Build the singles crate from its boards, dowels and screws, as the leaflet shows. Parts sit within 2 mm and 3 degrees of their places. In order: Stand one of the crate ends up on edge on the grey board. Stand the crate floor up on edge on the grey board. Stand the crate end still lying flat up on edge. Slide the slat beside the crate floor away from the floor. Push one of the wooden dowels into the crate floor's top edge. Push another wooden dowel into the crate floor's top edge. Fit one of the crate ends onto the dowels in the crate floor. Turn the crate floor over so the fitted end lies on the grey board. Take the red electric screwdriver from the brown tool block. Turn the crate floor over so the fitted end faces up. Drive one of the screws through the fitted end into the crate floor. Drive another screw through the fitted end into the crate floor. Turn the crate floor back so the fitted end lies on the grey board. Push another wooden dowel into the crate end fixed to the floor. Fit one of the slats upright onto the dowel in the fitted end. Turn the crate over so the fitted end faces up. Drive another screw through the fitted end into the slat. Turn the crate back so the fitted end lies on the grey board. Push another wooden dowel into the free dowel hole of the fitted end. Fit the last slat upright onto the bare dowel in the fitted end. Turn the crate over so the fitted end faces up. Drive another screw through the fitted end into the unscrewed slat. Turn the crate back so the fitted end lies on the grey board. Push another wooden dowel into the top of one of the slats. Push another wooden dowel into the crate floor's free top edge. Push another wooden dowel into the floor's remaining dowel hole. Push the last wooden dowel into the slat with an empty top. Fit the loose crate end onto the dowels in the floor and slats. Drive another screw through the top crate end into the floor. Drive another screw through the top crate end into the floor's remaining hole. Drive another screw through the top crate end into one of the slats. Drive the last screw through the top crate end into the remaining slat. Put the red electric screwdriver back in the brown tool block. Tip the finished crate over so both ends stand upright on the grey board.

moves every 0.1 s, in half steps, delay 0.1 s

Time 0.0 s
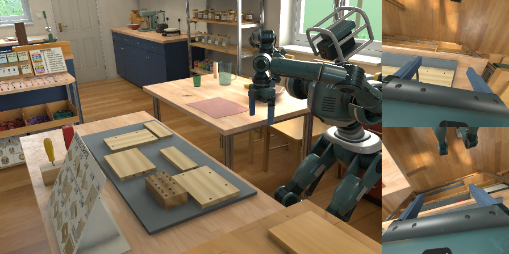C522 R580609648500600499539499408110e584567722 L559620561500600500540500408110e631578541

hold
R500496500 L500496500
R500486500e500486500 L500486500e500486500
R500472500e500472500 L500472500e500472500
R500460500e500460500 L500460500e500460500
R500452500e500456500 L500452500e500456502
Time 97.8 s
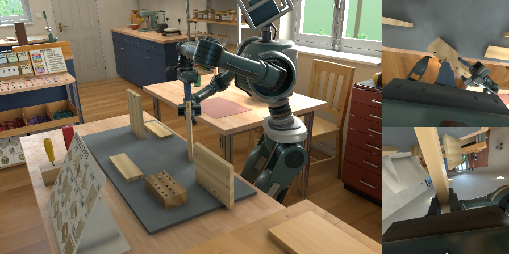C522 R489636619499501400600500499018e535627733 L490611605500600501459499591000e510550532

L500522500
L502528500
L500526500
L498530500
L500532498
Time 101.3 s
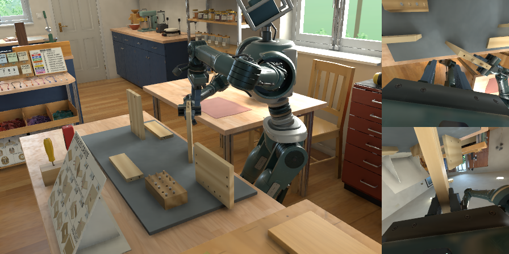C522 R489636619499502400600500499018e535627733 L499605577491598518480480596042e535561503

L534494403514522512500
L536498405514522514500
L538502404514522516500
L538506404512522517500e621580502
L536510405512522519500e609580516
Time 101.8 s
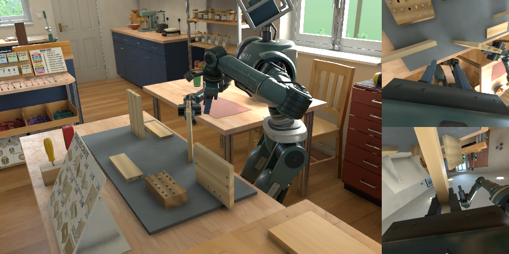C522 R489636619499502400600500499018e535627733 L508604551482592534503466594042e570581492

L534516405513522521500e598576526
L536520405511524521500e585568531
L536526407509524523500
L535532411511524525500
L535540413510524527500e561526534
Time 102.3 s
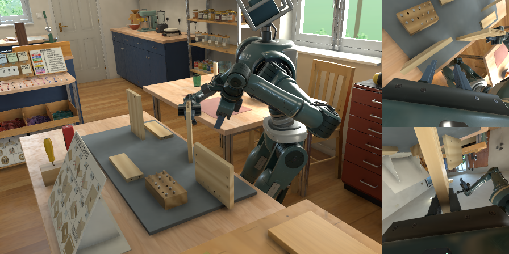C522 R489636619498502400600500498018e535627733 L518609526473583548530460586042e595600498

L534546417510526529500e556506529
L532554421508526533500e550496526
L529562426509526535500e535500520
L526572436507526537500e520506514
L521580445507526539500e507512509
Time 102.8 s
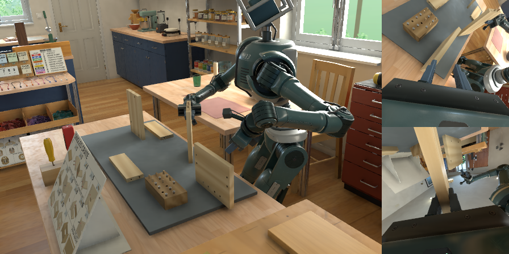C522 R489636619498502400600500498018e535627733 L526623505464568563560465572042e609604506

L515588458505524540500e493526507
L508592471505524542500e484528502
L500596488503524542500e480526499
L496594499503520538500e472534500
L493580505502516530500
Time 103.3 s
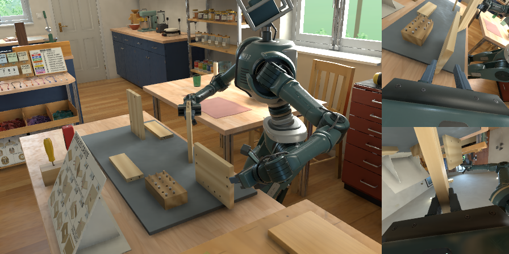C522 R489636619498502400600500498018e535627733 L529647497457549576583489555042e607610507

L493558507501512522500
L495532507500506512500
hold
hold
hold
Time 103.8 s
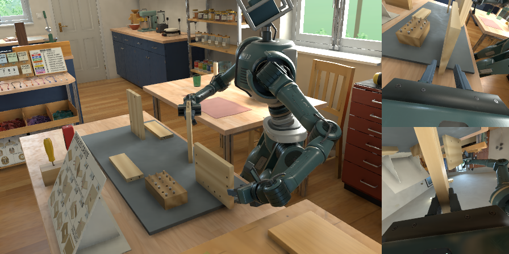C522 R489636619498502400600500498018e535627733 L527658498456542579587500549042e602616508

hold
L502500498
hold
L502500498
hold
hold
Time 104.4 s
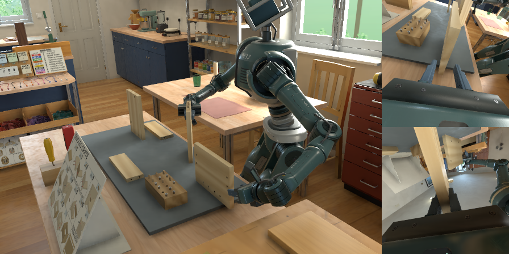C522 R489636619498502400600500498018e535627733 L528658498456543579587500549042e602616508

hold
L493506507
L484512518
L474520536
L468528551
L467532559
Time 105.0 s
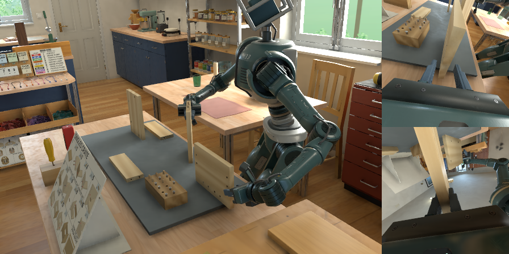C522 R489636619498502400600500498018e535627733 L524661503456543579587500549042e601617508

L467530557e500526518
L473524544
L484516530
L492508515
hold
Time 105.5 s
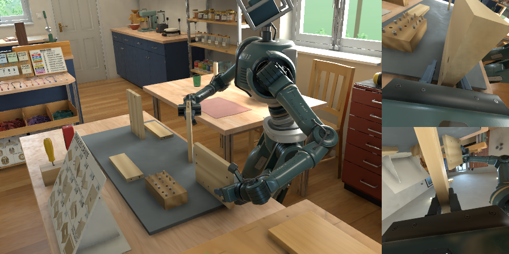C522 R489636619499502400600500499018e535627733 L517667515456542579587500549042e601623512

hold
L500500498500500500460
L502500500500500500460
L500500500500500500462
hold
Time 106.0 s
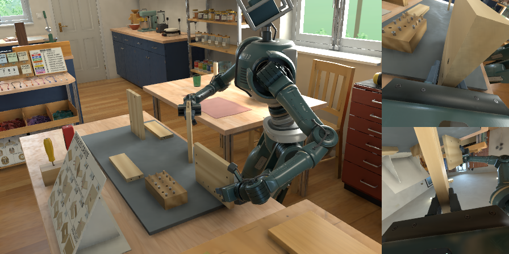C522 R489636619499502400600500499018e535627733 L517667515456542579587500549024e601623512

hold
hold
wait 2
L500494500
L500486500
L500472500
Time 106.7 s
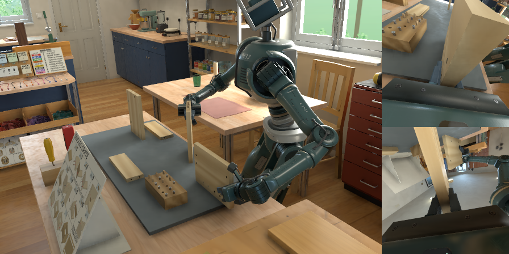C522 R489636619499502400600500499018e535627733 L517667515456543579587499549018e601623512

L500462502
L505454509506502499500
L509448523509506495500
L514440547512512486500e511480494
L519434568515516478500e509476491
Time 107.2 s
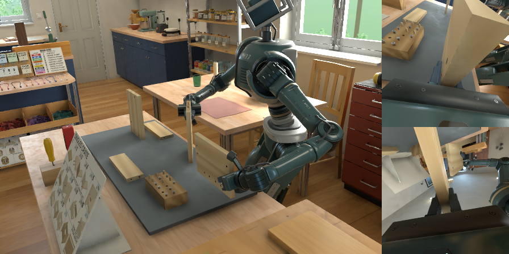C522 R489636619499502400600500499018e535627733 L519656518460543581588495546018e604618511

L519428580518518469500e500470482
L511424583520520465500e486466474
L501422583521520461500e467462464
L490422580519520457500e448462458
L478424576514520456500e427440447
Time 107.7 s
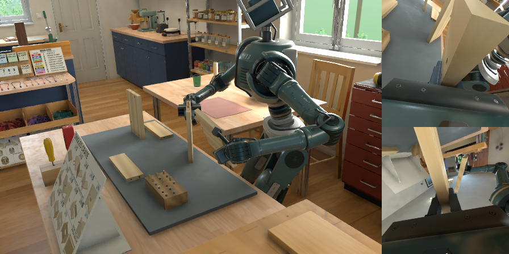C522 R489636619499502400600500499018e535627733 L521637540488539592587461528018e603610505

L465424573512518454500e403408440
L455430572512516452500e382392447
L447434571510514450500e366404465
L441440570508514451500
Re498498500 L434446569508512453500e359440502
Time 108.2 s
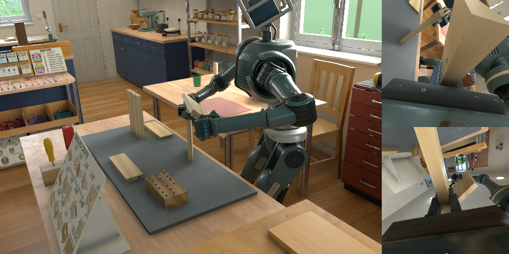C522 R489636619499502400600500499018e535627733 L511619560518529594564424511018e576588492

L433452573506512453500e365460516
L431458577506510455500e369474531
L432460579506508457500e374476543
L434466581506508457500
L438476583505508459500
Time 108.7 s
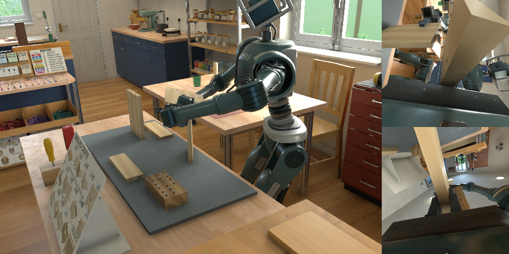C522 R489636619499502400600500499018e535627733 L494608580538513592526403503018e541576498

L446484578505506463500
L459502560505502475500
L475518538504500485500
L488526516503500494500
L494524503
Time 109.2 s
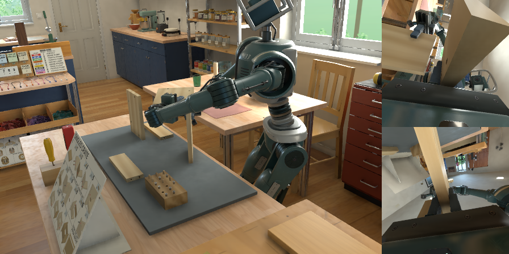C522 R489636619499502400600500499018e535627733 L484608596543500590500400500018e520577511

L498514500
hold
L502498500
hold
L500498498
L498502498504500501500
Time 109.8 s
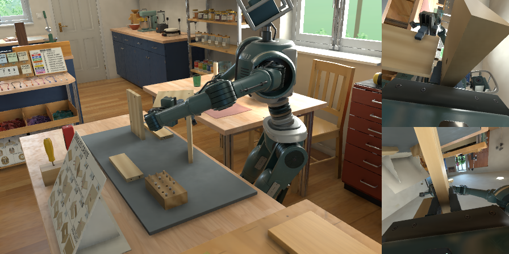C522 R489636619499502400600500499018e535627733 L483611596543500590500400500018e518579512

L494506499
L494510499504498499500
L494510499
L498510498
L500508500e493500505
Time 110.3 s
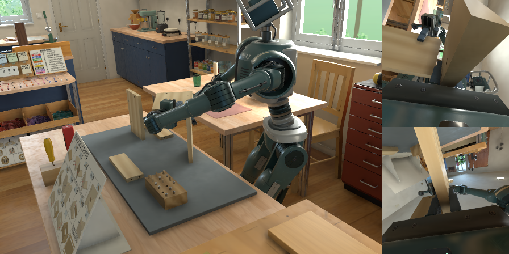C522 R489636619498502400600500498018e535627733 L482614596542499591499400499018e517581513

L500510500
L500512500
L500514500
L500518500
hold
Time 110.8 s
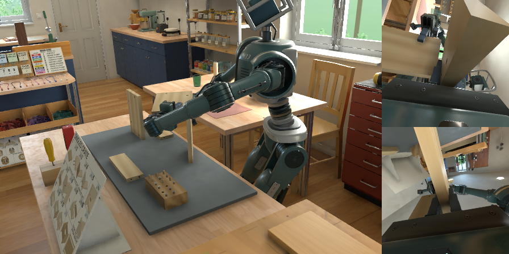C522 R489636619498502400600500498018e535627733 L482614596543495590498400496018e516582514

hold
hold
L500516498
L500524498491500507500
L500530498489500507500
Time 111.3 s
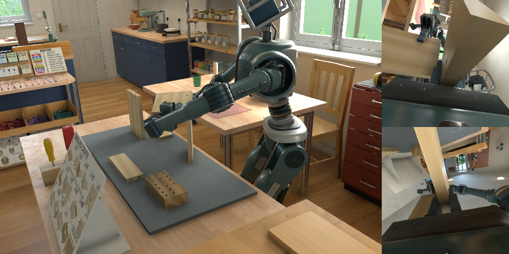C522 R489636619498502400600500498018e535627733 L482615596543494590497400495018e516582514

L500538498487500508500
L500544498483500508500
L500546498479500511500
L500546498476498513500
L500548498474498516500
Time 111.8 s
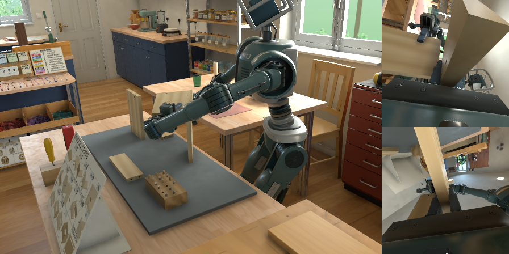C522 R489636619498502400600500498018e535627733 L482615596543492590496400493018e515584515

L500550498472498514500
L500552498470500514500
L500554498468500516500
L499554496466500517500
L499554496466498519500
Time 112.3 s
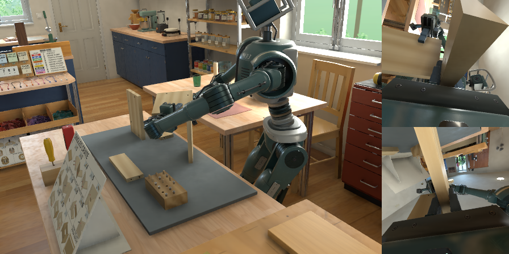C522 R489636619498502400600500498018e535627733 L482616596543494590498400494019e516583515

hold
hold
hold
L499552496
L499550496
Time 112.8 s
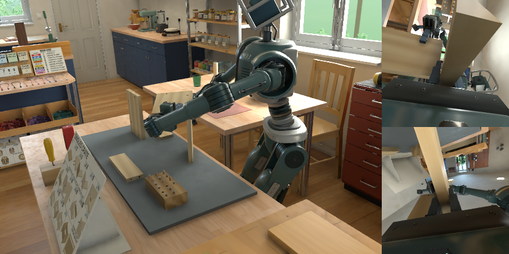C522 R489636619498502400600500498018e535627733 L482616596543497590500400497021e516582514

hold
hold
hold
L499538496479500511500
L499528496485500508500
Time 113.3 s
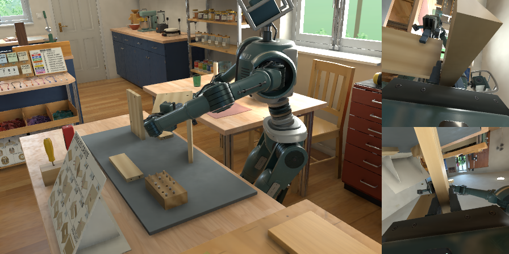C522 R489636619498502400600500498018e535627733 L482616596543497590500400497020e516582514

L499516496491500505500
L499508496494500503500
L499508496
hold
hold
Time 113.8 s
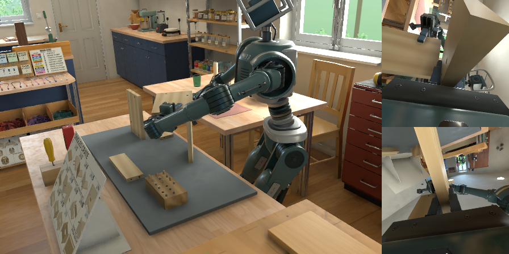C522 R489636619498502400600500498018e535627734 L482615596543494590497400495018e516583514

hold
L502504498
L502500498493500505500
L502494498490500503500
L500490500492500503500
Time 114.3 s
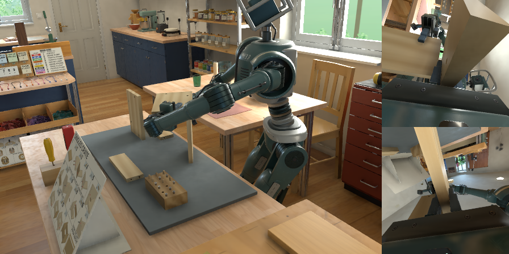C522 R489636619499502400600500498018e535627734 L482615596543497590499400497018e517582513

L500488500494500503500
L500488500
hold
hold
hold
